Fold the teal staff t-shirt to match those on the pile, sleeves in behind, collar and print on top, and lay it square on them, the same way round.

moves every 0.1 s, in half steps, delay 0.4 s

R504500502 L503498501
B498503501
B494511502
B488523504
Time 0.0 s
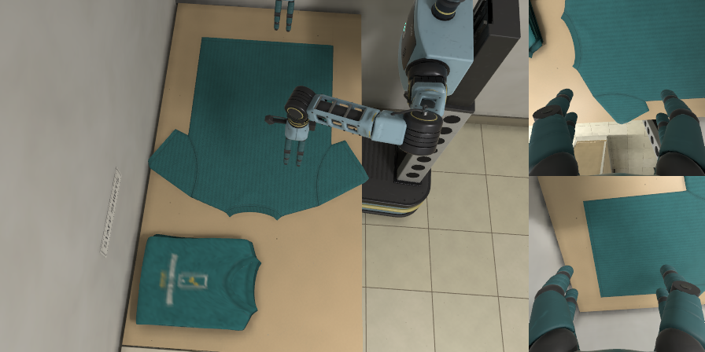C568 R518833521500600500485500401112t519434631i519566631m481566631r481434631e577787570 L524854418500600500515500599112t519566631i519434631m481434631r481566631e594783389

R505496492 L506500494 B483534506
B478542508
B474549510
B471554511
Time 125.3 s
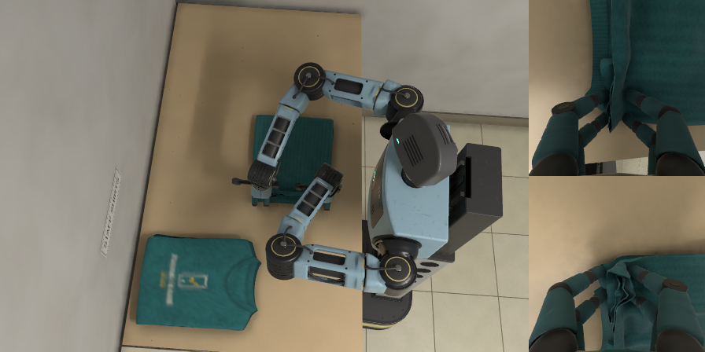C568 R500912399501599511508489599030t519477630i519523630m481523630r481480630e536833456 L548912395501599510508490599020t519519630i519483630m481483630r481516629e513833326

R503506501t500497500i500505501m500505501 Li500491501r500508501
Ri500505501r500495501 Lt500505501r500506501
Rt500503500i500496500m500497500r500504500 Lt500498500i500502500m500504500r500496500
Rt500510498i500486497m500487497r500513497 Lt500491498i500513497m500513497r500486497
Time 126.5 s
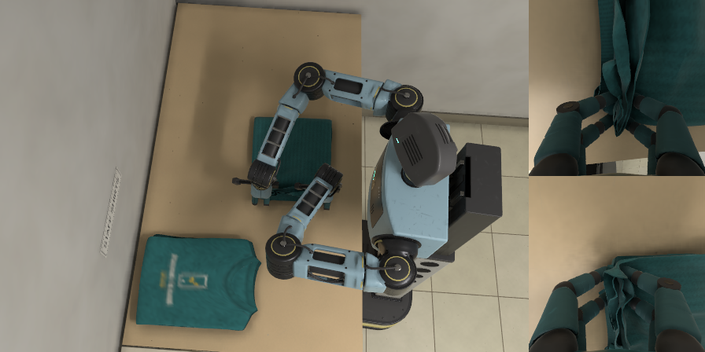C568 R500912399501599510508490599009t519486627i519511627m481512627r481489627e536833456 L548912395501600510508490599004t519514627i519494625m481490626r481510626e513833326

Ri500501501m500501501 Lt500501501i500497502m500498501r500503501
Rt500498501i500504502m500504502r500496501 Lt500503501i500494502m500496501r500505502
Rt500496501i500506502m500506502r500494501 Lt500505501i500490502m500493501r500508502
Rt500496501i500507502m500507502r500494502 Lt500506501i500490502m500493501r500508502
Rt500497501i500507502m500507502r500495502 Lt500506502i500491502m500495501r500508502
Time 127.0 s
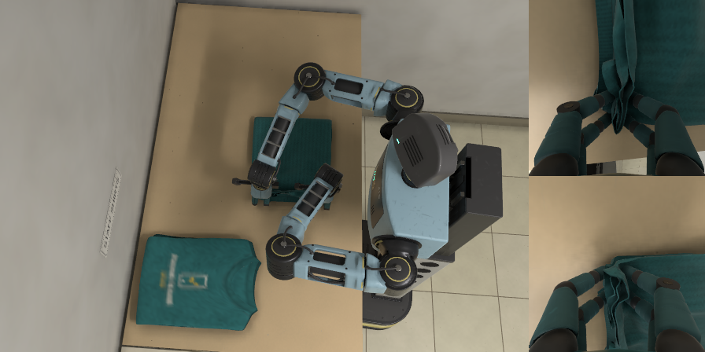C568 R500912399501599510508490599013t519484630i519513629m481514629r481486629e536833456 L548912395501599510508490599008t519515629i519490628m481487629r481512629e513833326

Ri500507502m500507502r500496501 Lt500506502i500493502r500507502
Rt500503499i500499500m500499500r500503499 Lt500500501i500502500m500504499r500498500
Rt500508498i500491498m500491498r500511497 Lt500494498i500511496m500513496r500488496
R501506502t500512495i500484494m500484494r500518493 Lt500488496i500519493m500520493r500480493
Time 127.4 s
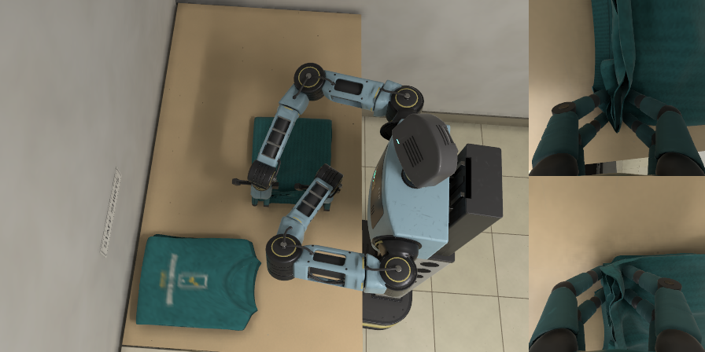C568 R500912398501599510508490599020t519480631i519516630m481516630r481481631e536833456 L548912395501599510508490599019t519518630i519483630m481481630r481517630e513833326

Rt500511496i500484494m500484494r500518493 L502504499t500488496i500519493m500518493r500481493
Rt500514494i500478490m500479490r500521490 Lt500485494i500521490m500521490r500478489
R502504496i500480491m500480491r500518492 L501504497t500488495i500516492m500518491r500481490
Rt500517492i500472484m500471484r500526485 L501506497t500483492i500522487m500525486r500475485
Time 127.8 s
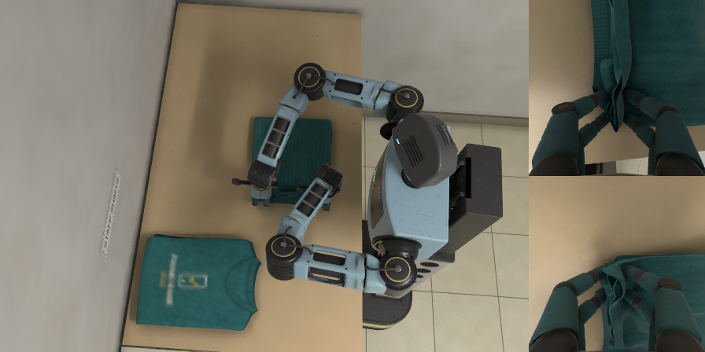C568 R500912399501599510508490599015t519483630i519515629m481515629r481484630e536833456 L548912395501599510508490599014t519516629i519486629m481486629r481514629e513833326

Rt500518491i500470482m500469482r500528483 Li500523486r500474484
Rt500519491m500469481r500529482 L501504497t500481491i500525484m500527483r500471482
Ri500470481m500469480 Lt500481490i500526483m500528482r500471481
Rr500529481 Lr500470481
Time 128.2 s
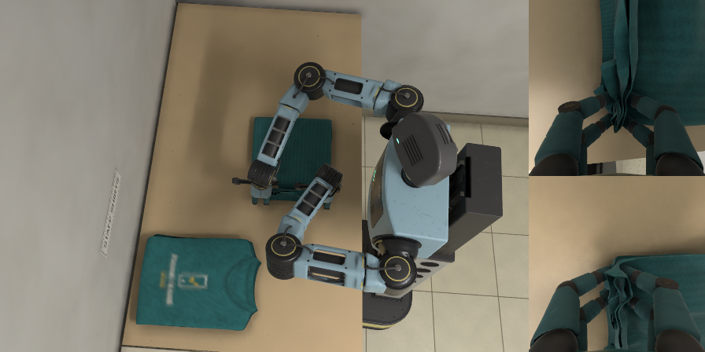C568 R500912399501599510508490599006t519489628i519511628m481512629r481490628e536833456 L548912395501599510508490599002t519512628i519493627m481491628r481509628e513833326

Rt500519490 L501506497
Lt500480490
hold
hold
L501504497
hold
hold
Lm500529481
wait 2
R501500497 L501498497
R501494497497500499500 L500490496498500501500
R501484497 L500480496i500527483
R501474497497500499500 L499472498498500501500r500470480
R501466497496500500500i500470481m500469480r500529481 L500464500496500500500
R501460497 L502460499i500527482
R499454498496500500500 L502454499496500500500
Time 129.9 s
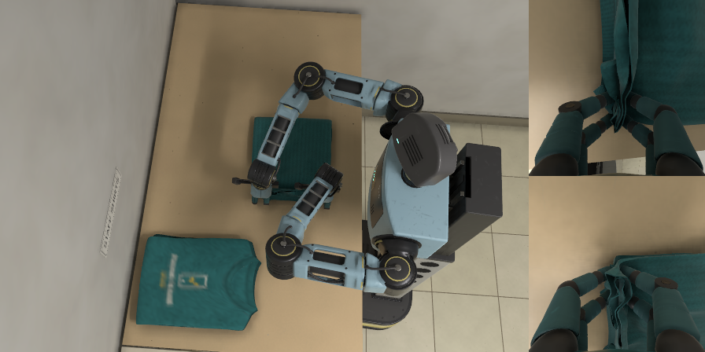C568 R500911399501599510508490599004t519490628i519510628m481511629r481490628e536833456 L548911395501600510508490599001t519511628i519493627m481491628r481509628e513833326

R499452498496500500500 L501452497496500500500
R499448498496500500500 L499450498496500500500
R498448497496500500500 L499450498494500501500
R499448498494500499500 L499450498
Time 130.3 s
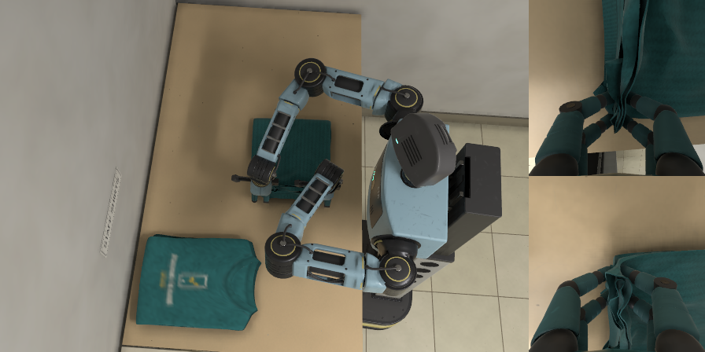C568 R499906399501600508508492599004t519490628i519510628m481511629r481491628e537831458 L548905395500600508508492599001t519511629i519494627m481491628r481509628e513830326

R499448498 L499450498496500500500
R499452498496500500500 L499452498494500499500
R498454497 L499456498494500499500
R501460497497500499500 L501460497496500500500
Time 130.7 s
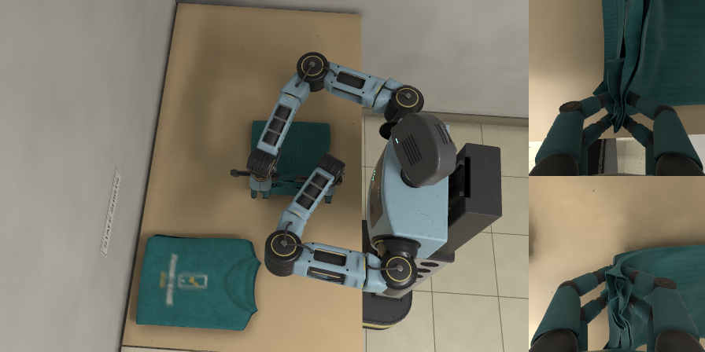C568 R499897398500600505508495600004t519490628i519509628m481511629r481491628e537827460 L547897395500600505508495600001t519511629i519494627m481491628r481509628e513825326

R501464497497500499500 L502466499496500500500
R501472497497500499500r500529481 L502472499
R500478500 L502478499
R500486500 L499486498
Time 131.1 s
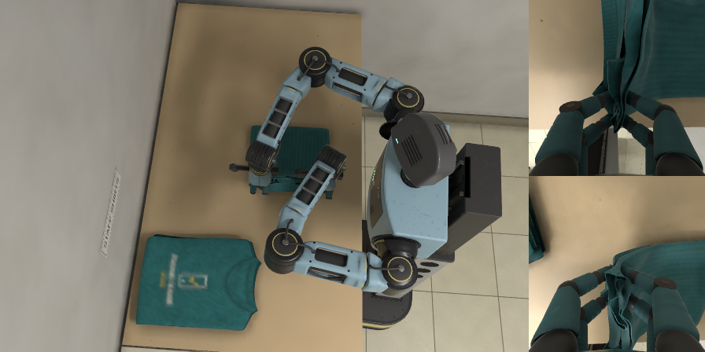C568 R498888398500600502508498600004t519490628i519509628m481511629r481491628e538824462 L547888394500600502508498600001t519511629i519494627m481491628r481509628e513821326

hold
L502498499
hold
hold
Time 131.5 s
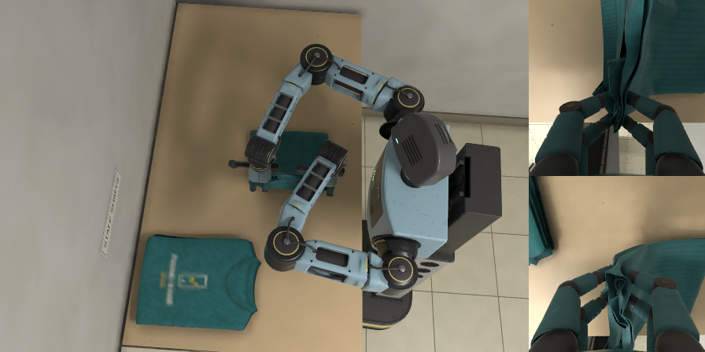C568 R498883398500600500508500600004t519490628i519509628m481511629r481491628e539822462 L547882394500600500508500600001t519511629i519494627m481491628r481509628e513819327

hold
R503494498498500501500 L502494499
R503488498 L501488497
R502482499 L501482497498500501500
R502478499 L501480497
R499476498 L501478497
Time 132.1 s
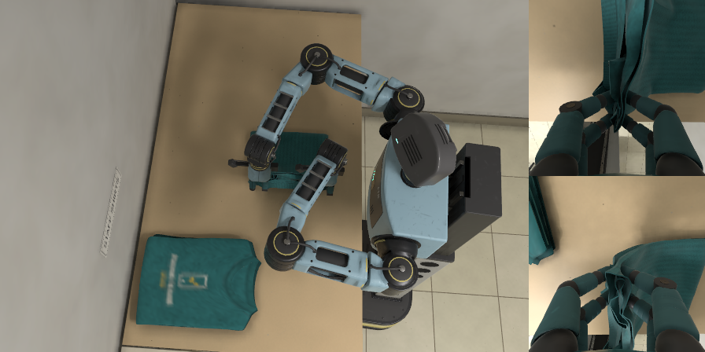C568 R498882398500600500508500600004t519490628i519509628m481511629r481491628e539821462 L547882394500600500508500600001t519511629i519494627m481491628r481509628e513818327

R499474498498500501500 L501476497
R498472497 L501472497498502501500
R499470498497502499500 L499470498
R499468498 L498468497497502499500
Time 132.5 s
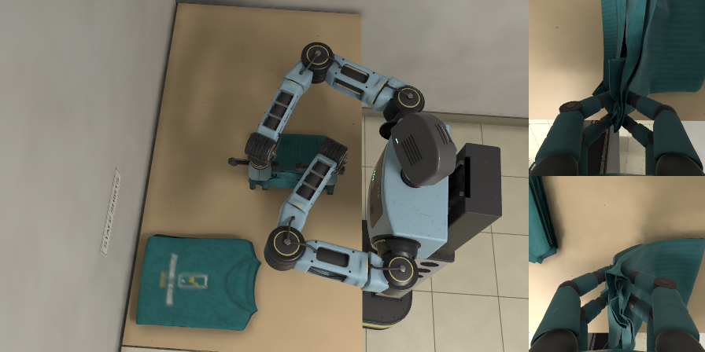C568 R498879398500600499508501600004t519490628i519509628m481511629r481491628e539820463 L546879394500600499508501600001t519511629i519494627m481491628r481509628e513817326

R497466499497502499500 L497466495497502499500
R496462498 L496464493496502500500
R494460499496502500500 L494462494
R494460499496502500500 L494460494496502500500
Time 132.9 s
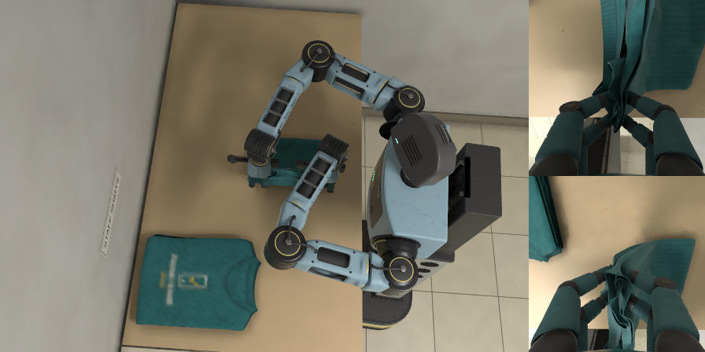C568 R498875398500600498508502600004t519489628i519509628m481511629r481491628e539819463 L546874394499600499509502600001t519511629i519494627m481491628r481509628e513815326

R493458497496504500500 L493458493496502500500
R493456497496504500500 L493456493494504501500
R492454498494504501500 L490456492494504501500
R490452499494504501500m500469480 L490454492494504501500
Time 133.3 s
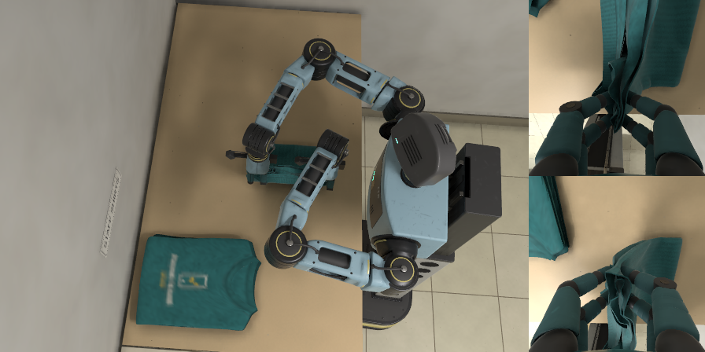C568 R497868398500600496509504600004t519489628i519509628m481511629r481491628e539816463 L545868393499600497510503599001t519511629i519494627m481491628r481509628e514812326

R490450499494504501500 L489452490493506500500
R487448499494506501500 L488448489491506501500
R487446499491508501500 L486448485489508502500e511462495
R484444501489512502500 L482444483489510502500e516448492
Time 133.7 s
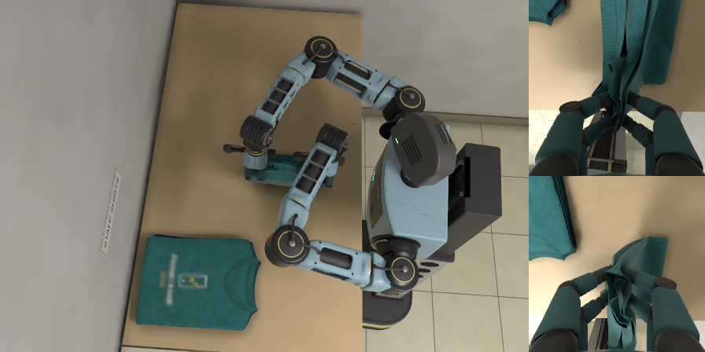C568 R495861398499600493511507599004t518489628i519509628m481511629r481491628e540814463 L543860392499600493512507599001t519511629i519494627m481491628r481509628e514808326

R482442502488514503500 L478442480488512503500e521440489
R480442503488516503500m500469480 L476442477486516504500e526434489
R479442501486516504500 L472442475486518504500e531430485
R478444502486518504500 L469444472484518505500m500530480e535430485
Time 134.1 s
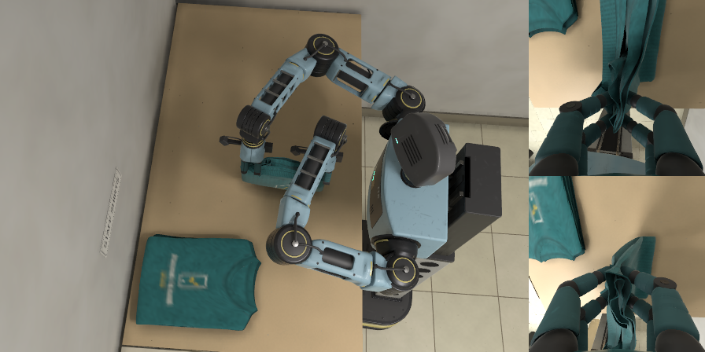C568 R493853398498599489514511598004t518489628i519509628m481510629r481491628e540811463 L541853391499599489515511598001t519511629i519494627m481491628r481508628e516804325

R475448501484520505500 L465446470484518505500e538434486
R473452503484522505500 L464452468484520505500e536444487
R473456503484522505500 L463456467484522505500e534452486
R472460501484524508500 L457460465484524508500e534456486
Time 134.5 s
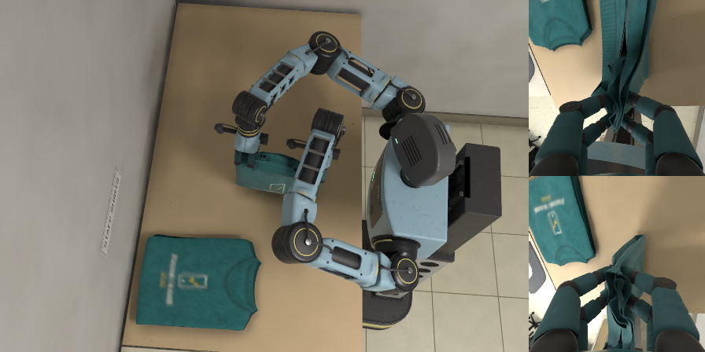C568 R489841398495598481523520595003t518489628i519509628m481510629r481490628e541808463 L536841387495598481524519595001t519511628i519493627m481491628r481508628e520792323

R469462500484524508500 L453462463484526508500e537456484
R468464499483528511500 L449464459482528509500e539456483
R467466500483530511500 L444466455483530511500t499480489e541458479
R466468498483532511500r500530480 L437468452482532513500e542460476
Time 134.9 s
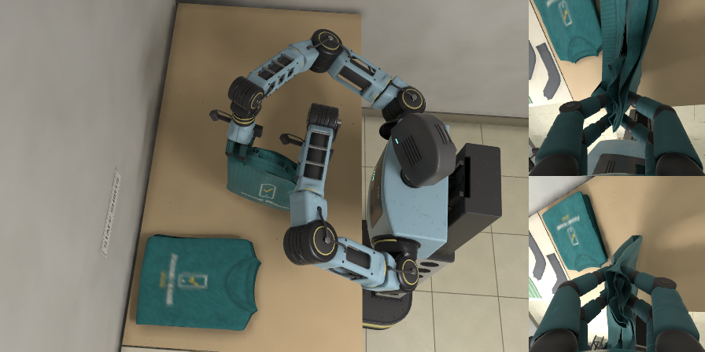C568 R483832399490596472535529589003t518489628i519509628m481510629r481490628e542806463 L529832381490596473534529589001t519511628i519493628m481490629r481508628e526781320

R465470496484534512500 L433470450482532513500e540466473
R464472494482534513500 L430472449482534513500e526478470
R465476493483534515500 L428474448485536514500e510492463
R468480494485536514500i500471481 L427480451486536516500e500502458
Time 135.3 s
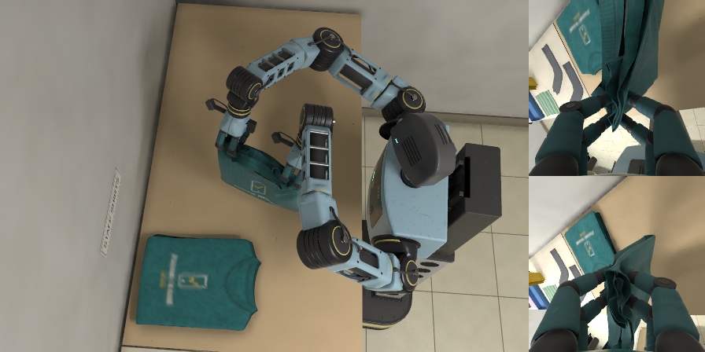C568 R477826399480592465547540579003t518489628i519509628m481510629r481490629e542805464 L519826374480592466547540579001t519511628i519493628m481490629r481508628e533773316

R470484493488536515500 L425484452486534516500e496506455
R471488492490534514500 L428490456488534515500
R475492490490532514500 L431492458490532514500i500528481
R478496490491530513500 L433496461491532515500
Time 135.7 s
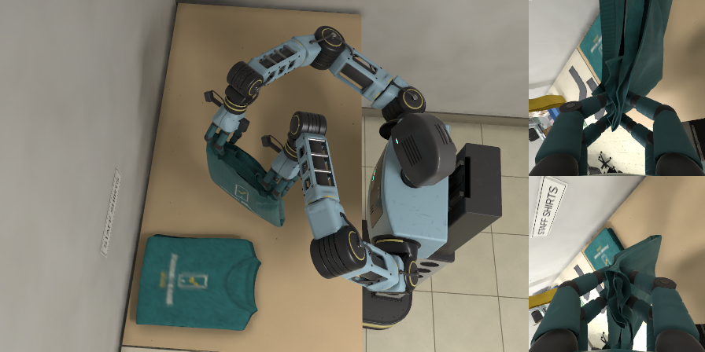C568 R470821398465586462558552563003t518489628i519509628m481510629r481490629e543804464 L506821365466586462558551563001t519511628i519493628m481490629r481508628e539769311

R478496490491530513500 L436500465492530514500
R480498491493528511500e500488493 L438500468494530513500
R482498490494528513500 L439502470494528513500
R482500490496528512500 L440500472496528512500
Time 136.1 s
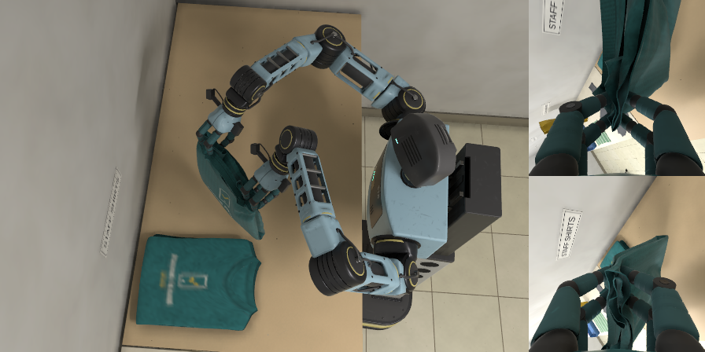C568 R464819397451580465565560546003t518489628i519509628m481510628r481490629e543803464 L492818357451580465565560546001t519511628i519493628m481490629r481507628e538770302

R484498489496526512500 L441502473496528512500
R484498489496526509500 L444500474496526512500
R485500488496524509500 L446500477497526511500
R486500490498524508500 L450500480497524511500
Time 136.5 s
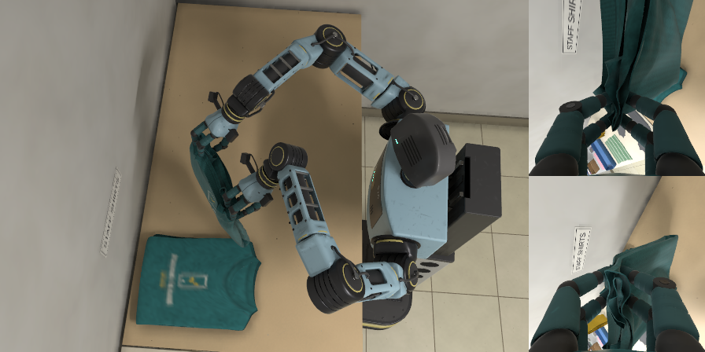C568 R459819396439574472567567531003t518489628i519508628m481510628r481490629e543802463 L480818352440575472568566532001t519511628i519493628m481490629r481507628e537773294

R488498489498522508500 L451502481499524510500
R489498490498522508500 L454500484499522510500
R491498489498520508500 L457500484498520508500
R492498491498518508500 L460500485500518507500
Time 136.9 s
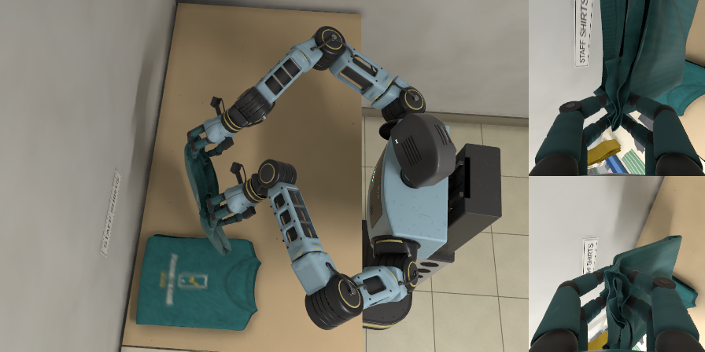C568 R456819394431570480567572519003t518489628i519508628m481510628r481490629e542800460 L469818347431570480567571519001t519511628i519493628m481490629r481507628e536777287

R492498491500518507500 L462500488500518507500
R492498491499516506500 L465500489500518507500
R494498490499516506500 L469500491499516506500
R494498494499514506500 L471498492500514504500
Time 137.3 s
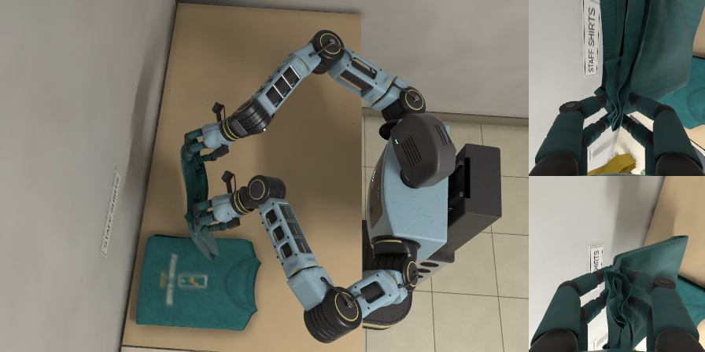C568 R453819392426566489565575509003t518489628i519508628m481510628r481490629e541799456 L460818344426566489566575509001t519511628i519493628m481490629r481507628e536781282

R496500493500512504500 L475498494500512504500
R497498495499510503500 L480498494500512504500
R497498495499510503500 L482498494500510504500
hold
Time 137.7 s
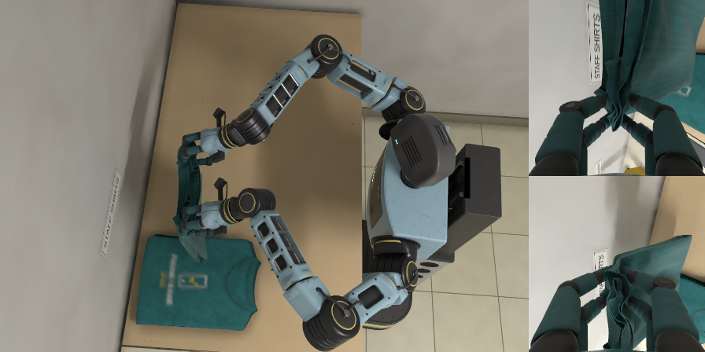C568 R451819390423563497563577502003t518489628i519508628m481510628r481490629e539798452 L452819342423564497564577502001t519511628i519493628m481490629r481507628e535785278

hold
L501498502
hold
hold
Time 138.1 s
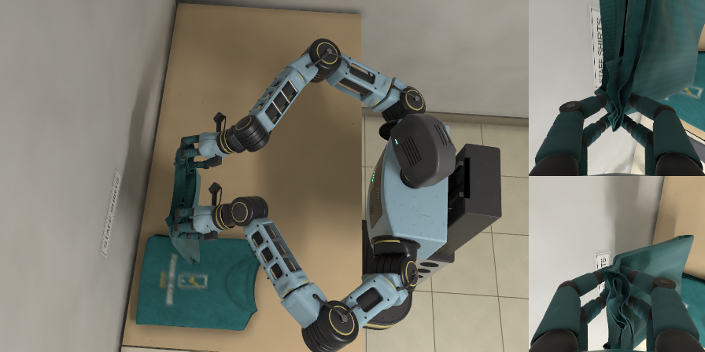C568 R449819389421562502562579498003t518489628i519508628m481510628r481490629e538797448 L448819341422562503562578498001t519510628i519493628m481490629r481507628e535787276

hold
hold
R504498502 L504498502
R505498504 L505496504
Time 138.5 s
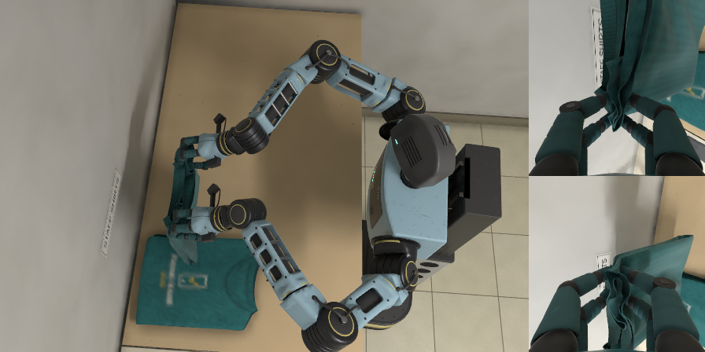C568 R449819389421561503561579497003t518489628i519508628m481510628r481490629e538797448 L447818340421561503561579498001t519510628i519493628m481490629r481507628e534787276

hold
hold
hold
hold
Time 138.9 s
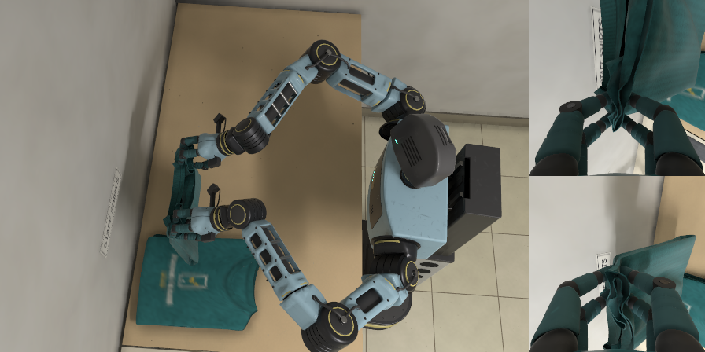C568 R449819389421561503561579497003t518489628i519508628m481510628r481490629e538797448 L447818340421561503561579498001t519510628i519493628m481490629r481507628e534787276

B500500501
B501502511
B504506528
B506510545
B507512554
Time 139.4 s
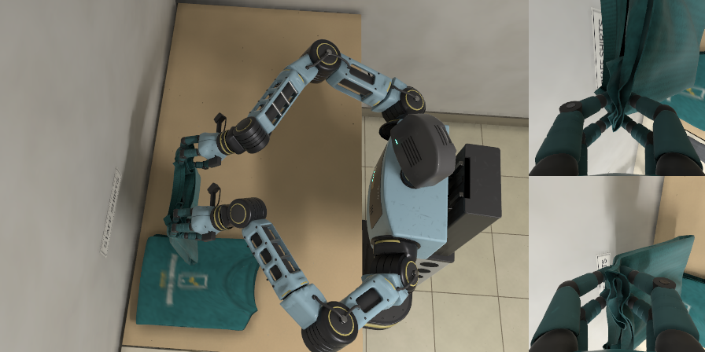C568 R449819389421561503561579497003t518489628i519508628m481510628r481490629e538797448 L447818341421561503561579498001t519510628i519493628m481490629r481507628e534787276

B506513555
B505511546
B504507530
B502502512
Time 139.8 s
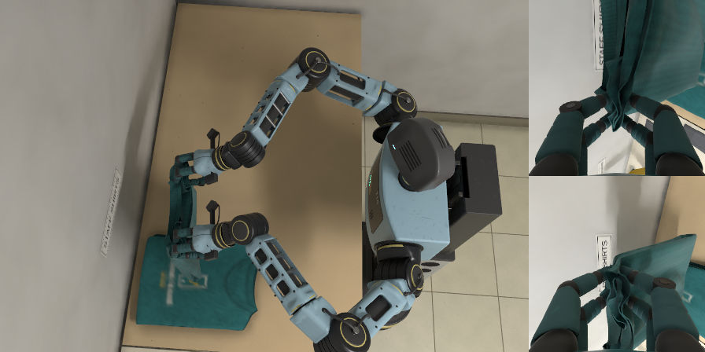C568 R446819372421561495561579503003t518489628i519508628m481510628r481490629e531797441 L448818324421561495561579503001t519510628i519493628m481490629r481507628e540787269

hold
hold
hold
hold
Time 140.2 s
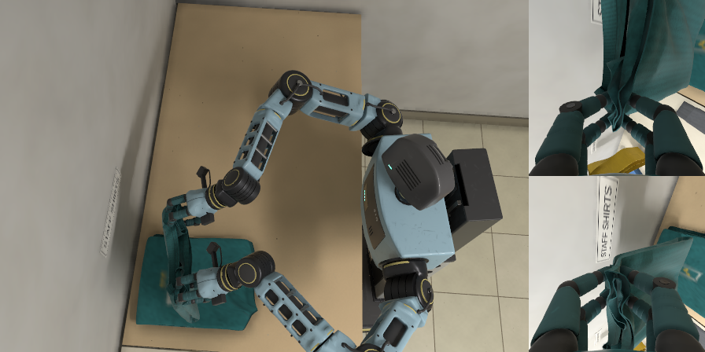C568 R444818347422561486560579511003t518489628i519508628m481509628r481490629e519797426 L452818300422561487560579511001t519510628i519493628m481490629r481507628e551787256

L504500495
hold
hold
hold
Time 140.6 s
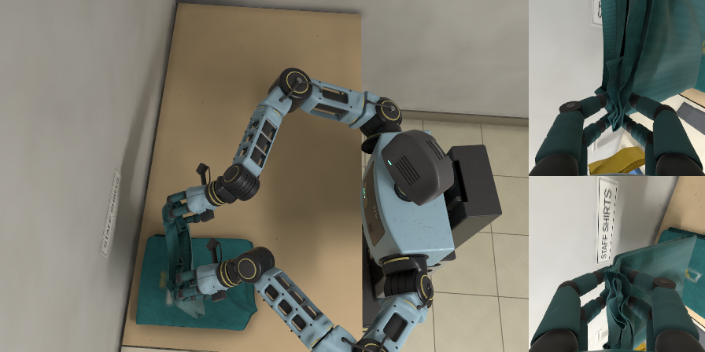C568 R444819349422561486561579510003t518489628i519508628m481509628r481490629e518797425 L452818302422561487561579511001t519510628i519493628m481490629r481507628e551787256

hold
hold
hold
hold
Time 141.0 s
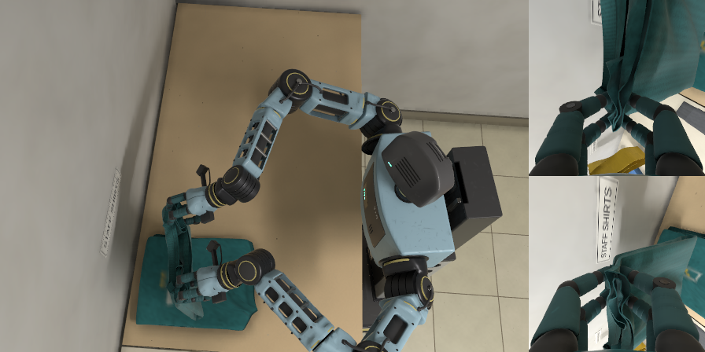C568 R444819349422561486561579510003t518489628i519508628m481509628r481490629e518797425 L452818301422561487560579511001t519510628i519493628m481490629r481507628e551787256

hold
hold
hold
hold
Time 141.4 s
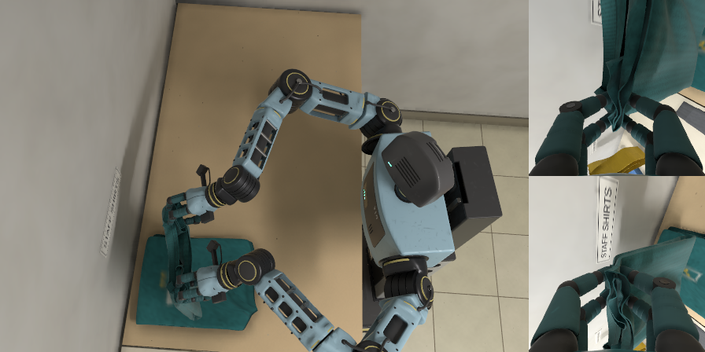C568 R444819349422561486561579510003t518489628i519508628m481509628r481490629e518797425 L452818301422561487560579511001t519510628i519493628m481490629r481507628e551787256

hold
hold
hold
hold
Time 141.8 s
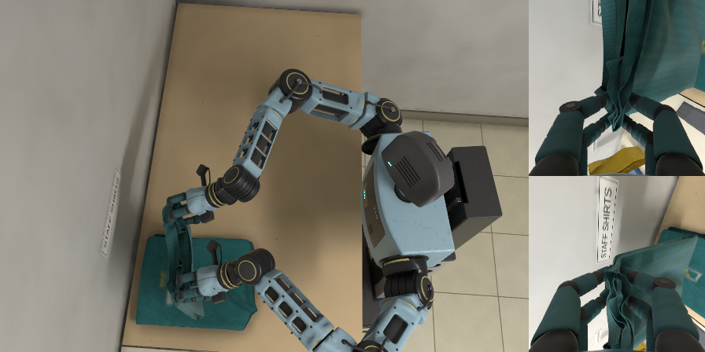C568 R444819349422561486561579510003t518489628i519508628m481509628r481490629e518797425 L452818301422561487560579511001t519510628i519493628m481490629r481507628e551787256

R499498503 L497498502498502501500
R493498504499504503500 L488500503499504503500
R487498506500506504500 L480500503498504504500
R484500505499506506500 L476500503499506506500
R480500506499506506500 L472500504499506506500
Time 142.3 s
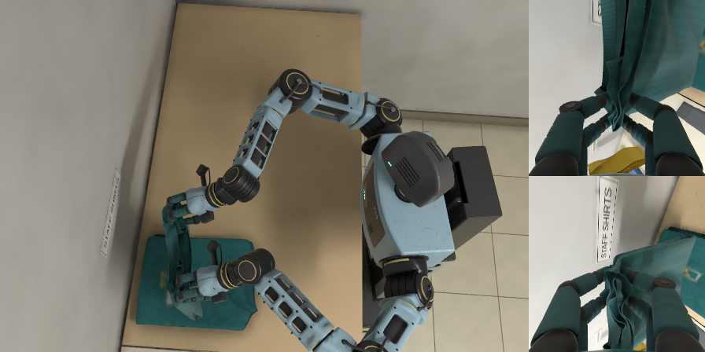C568 R444819349422561486561579510003t518489628i519508628m481509628r481490629e518797425 L452818301422561487560579511001t519510628i519493628m481490629r481507628e551787256

R478500507498506508500 L467498504500508507500
R475500506498508508500 L463498504498508508500
R475500506499508510500 L460500504499508510500
R471500506498510508500 L457500506499508510500
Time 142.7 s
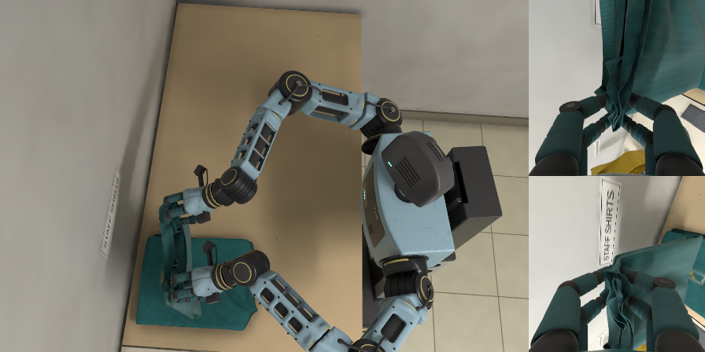C568 R441819349421560488559580508003t518489628i519508628m481509628r481490629e518797424 L448819301421560488559580508001t519510628i519493628m481490629r481507628e550788257

R469500507499510510500 L455502504499510510500
R468502506499510510500 L454502505499510510500
R467502507499508510500 L453502504499510510500
R468504506499508510500 L452502506499508510500
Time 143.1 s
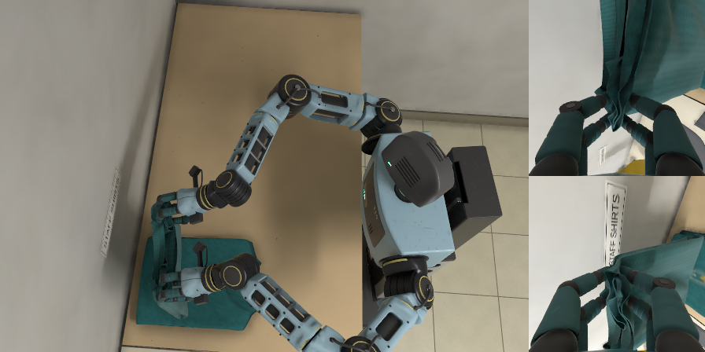C568 R436819350417556492556583505003t518489628i519508628m481509628r481490629e518798422 L440819302418556492556583505001t519510628i519493628m481490629r481507628e547789259

R468504508499508510500 L454504505499508513500
R469504507499508510500 L455504507499508513500
R468504506499508510500 L455504504500508512500
R468504506500508512500 L458504505499508510500
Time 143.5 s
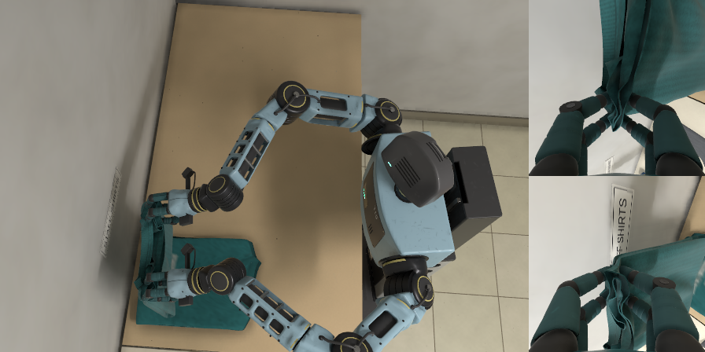C568 R429819351414551496551586502003t518489628i519508628m481509628r481490629e517800418 L431819303414552497552586502001t519510628i519493628m481490629r481507628e543792261

R471504506500506512500 L461506505499506510500
R474504507499506510500 L463506504499506510500
R475506506499504510500 L464506506501504509500
R475508506499504510500 L468506506501504509500
